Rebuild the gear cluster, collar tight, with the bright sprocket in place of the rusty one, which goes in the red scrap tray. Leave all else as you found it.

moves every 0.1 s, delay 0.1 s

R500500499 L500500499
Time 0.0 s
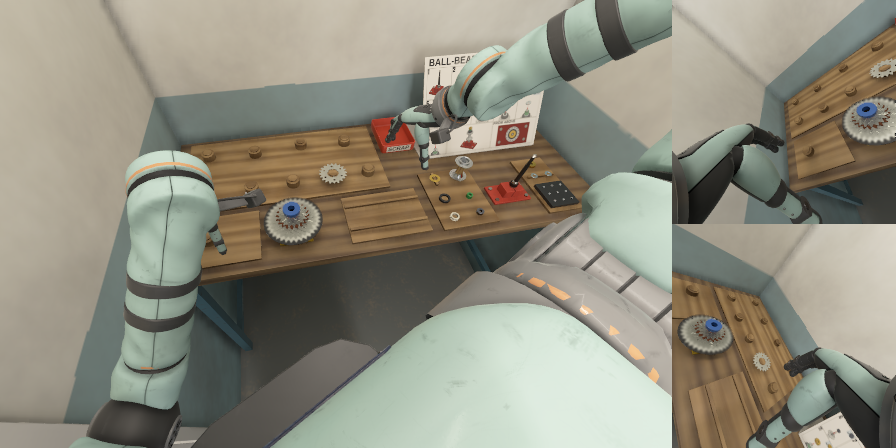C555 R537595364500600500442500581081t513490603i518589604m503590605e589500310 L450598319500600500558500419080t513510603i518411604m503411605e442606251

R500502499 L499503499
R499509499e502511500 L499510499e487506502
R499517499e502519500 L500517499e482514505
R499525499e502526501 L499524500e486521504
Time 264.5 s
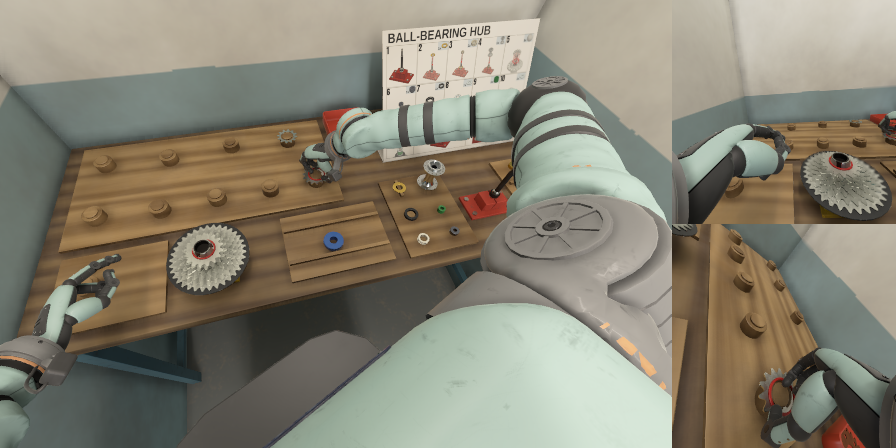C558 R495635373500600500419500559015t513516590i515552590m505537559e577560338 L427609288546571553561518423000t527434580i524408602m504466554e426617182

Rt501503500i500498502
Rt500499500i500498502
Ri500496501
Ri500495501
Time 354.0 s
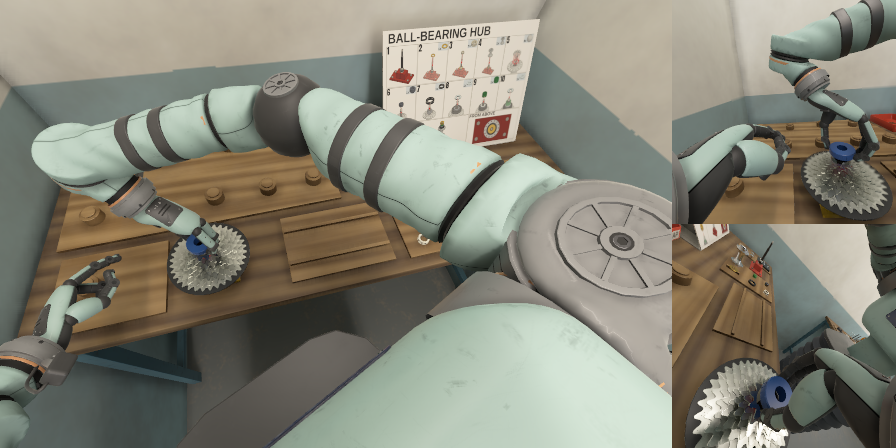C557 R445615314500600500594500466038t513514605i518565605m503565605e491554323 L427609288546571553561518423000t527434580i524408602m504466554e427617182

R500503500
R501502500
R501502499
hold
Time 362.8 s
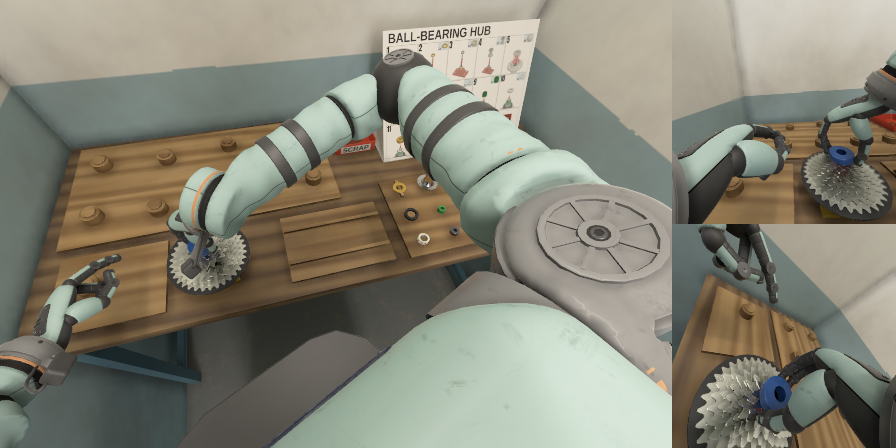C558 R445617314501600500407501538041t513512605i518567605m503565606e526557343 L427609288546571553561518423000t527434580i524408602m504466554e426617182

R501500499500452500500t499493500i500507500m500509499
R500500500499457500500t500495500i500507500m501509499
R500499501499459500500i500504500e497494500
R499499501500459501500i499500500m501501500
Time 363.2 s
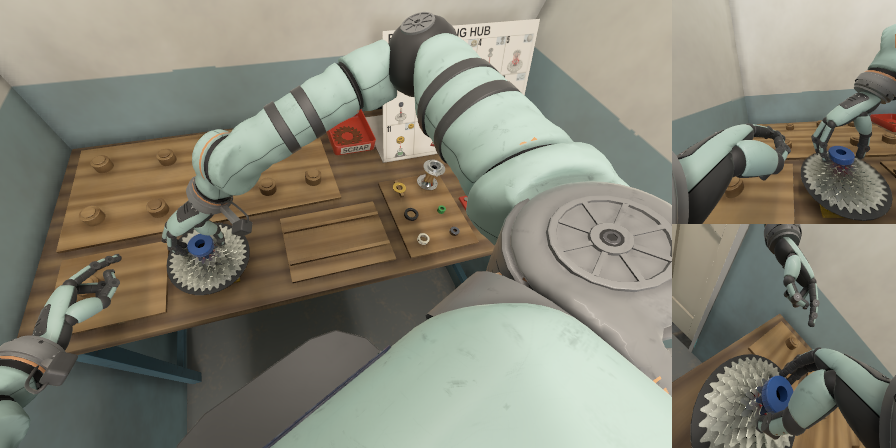C557 R445617314501600501405502468054t513507605i518574605m503574605e530547345 L427609288546571553561518423000t527434580i524408602m504466554e427617182

R500500500500456501500m500498500
R501500499499452500500i500499500
R501500498499449500500
R500500498500447500500
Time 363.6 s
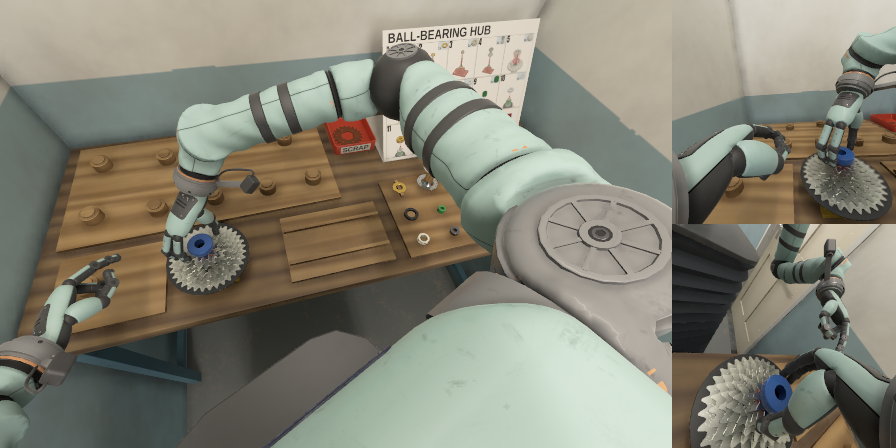C558 R445617314500600500448500415054t513506605i518573605m503573605e526555343 L427609288546571553561518423000t527434580i524408602m504466554e426617182

R500500498500447500500
R500499499500447500500
R501500499501447500500
R501500499502447500500
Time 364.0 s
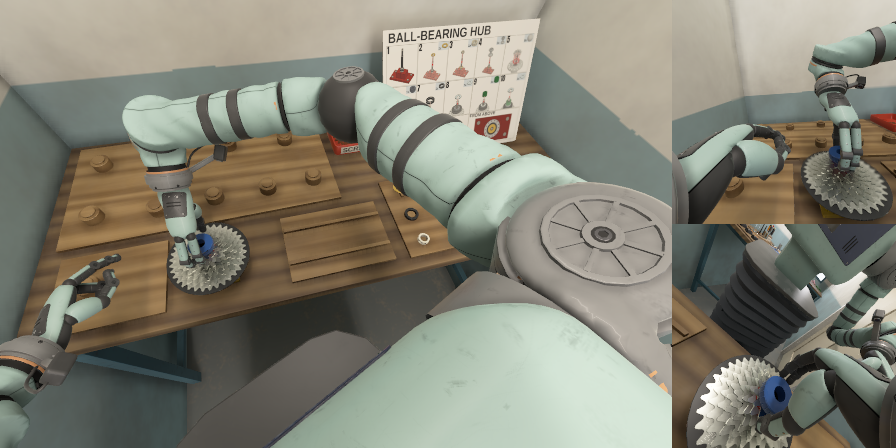C558 R445617314499600499535499406054t513506605i518573605m503573605e505559333 L427609288546571553561518423000t527434580i524408602m504466554e427617182

R501500499502447499500
R501500499502447499500e468490475
R501500500502451500500
R501500500502470500500
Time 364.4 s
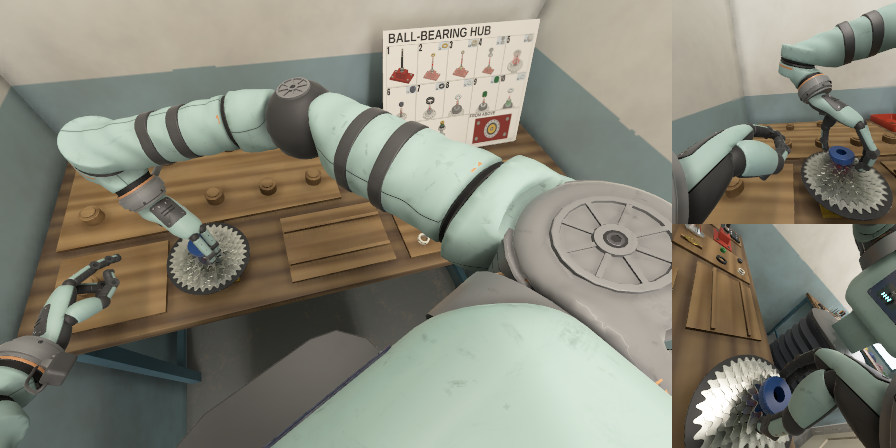C557 R445617314500600499587500450054t513506605i518573605m503573605e494557325 L427609288546571553561518423000t527434580i524408602m504466554e427617182

R501500500502490500500
R501500500501498500500
hold
R501500499501501500500t500503500i500497500m500497500
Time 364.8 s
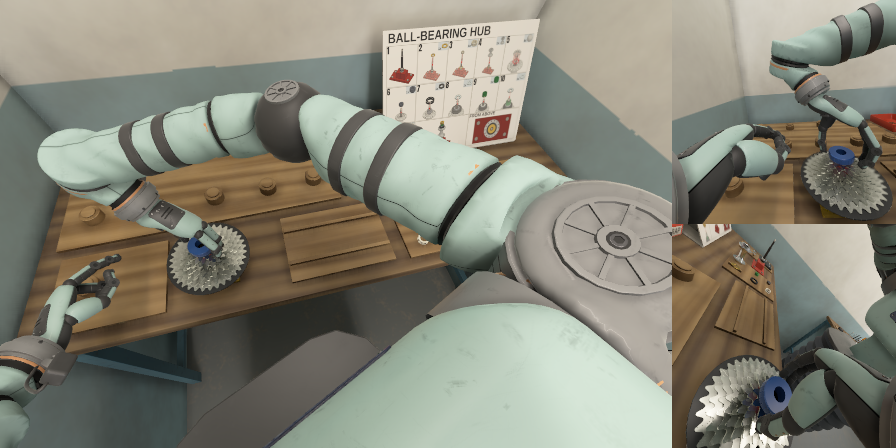C558 R445617314500600500594500467054t513506605i518573605m503573605e491556322 L427609288546571553561518423000t527434580i524408602m504466554e427617182

R501500499501506500500t500508500i500491500m500492500
R501500500500514500500t500512500i500488500m500488500
R501500500500530500500t500511500i500488500m500488500
R501500500500545500500t500501500i500499500m500501500
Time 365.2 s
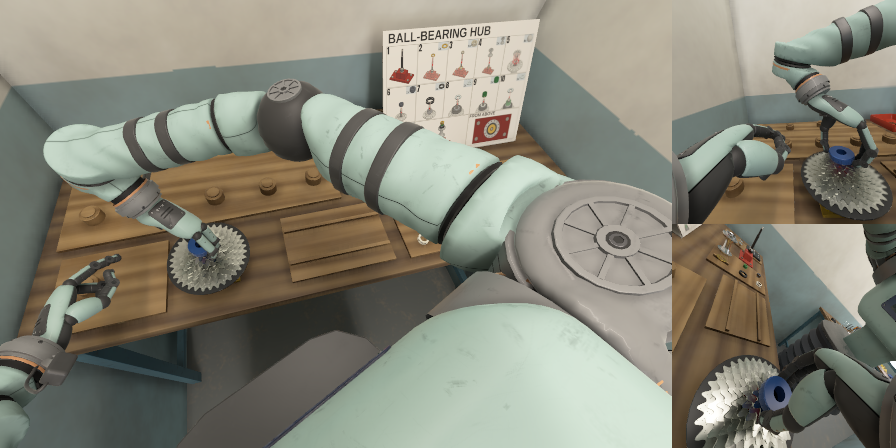C557 R445617314500600500588500452039t512513605i518565605m503564605e492556323 L427609288546571553561518423000t527434580i524408602m504466554e427617182

R501500500500551501500t502505499i499497499m500502499
R501500500500553501500t502511498i499494499m500500499
R501500500499553500500t502513498i499493499m500497499
R501500499499553500500t502514497i499490498m500495499
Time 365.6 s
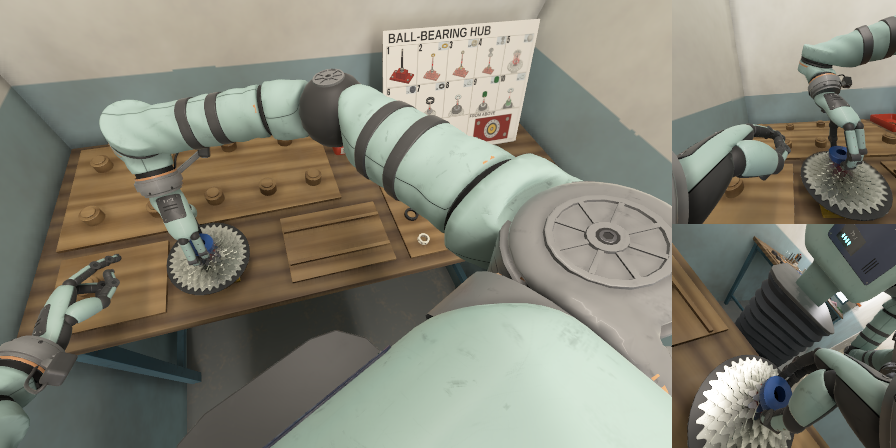C558 R445617314500600501529501404039t512514604i518565605m503565605e503558332 L427609288546571553561518423000t527434580i524408602m504466554e427617182

R501500499500553501500t502514498i499489498m500494499
R501500499500553501500
R501500500500553501500
R501500500500552501500m501496500
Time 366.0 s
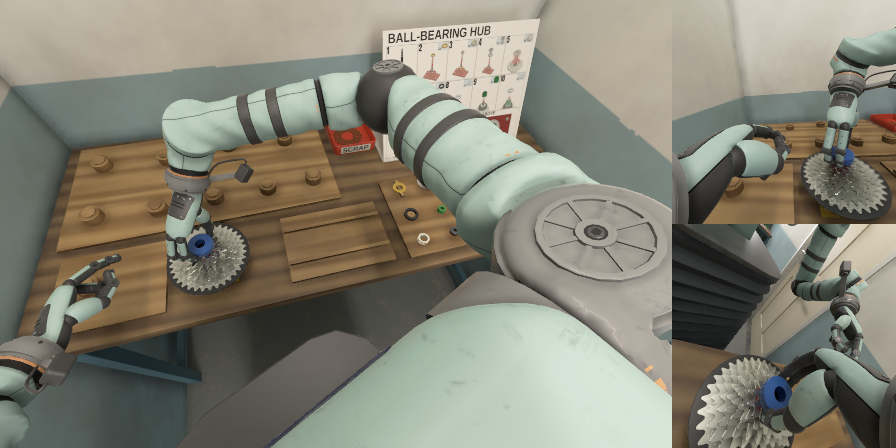C558 R445617314501600501451501413037t512514604i518564605m503564605e522559341 L427609288546571553561518423000t527434580i524408602m504466554e426617182

R501500500500549501500
R501500500500545501500
R502500499499544500500e509498502
R502501499500546500500
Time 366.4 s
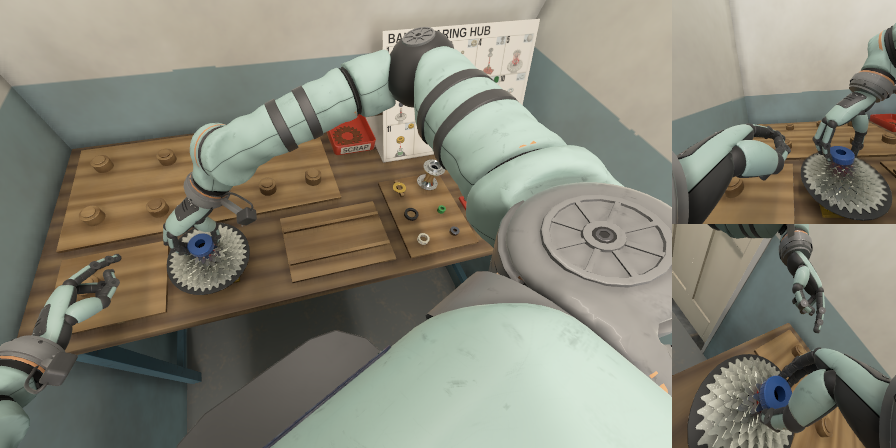C557 R445617314501600501405501467037t513515604i518565605m503564606e531551345 L427609288546571553561518423000t527434580i524408602m504466554e426617182

R501500500501549501500
R501500500501551501500
R500500499501553501500
R500500499501553500500
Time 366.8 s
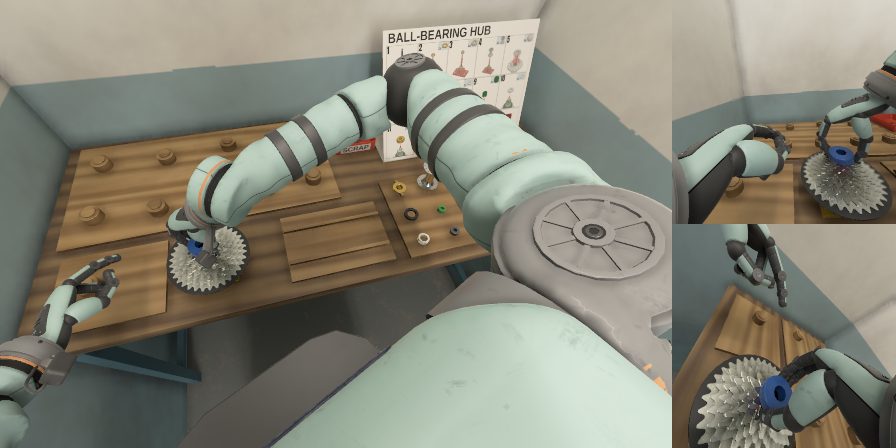C558 R445617314500600499413501550037t513515605i518565605m503564606e527560343 L427609288546571553561518423000t527434580i524408602m504466554e426617182

R501500500501543500500
R501499500502522500500
hold
R501500500
